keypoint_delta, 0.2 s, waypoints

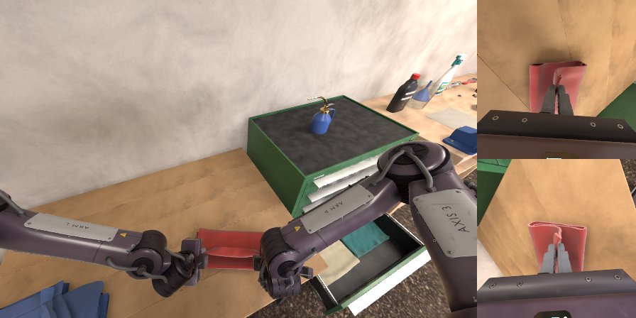R 81 639 224, -6 85 53, -3 53 -85, 4. L -122 642 231, 12 85 52, 2 -52 85, 5. Base. Head 0 43. Camera 1476, 0 69 73, 100 0 0

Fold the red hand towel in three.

R500524481499495505499492514 L499523481499496504499492513 B500500500
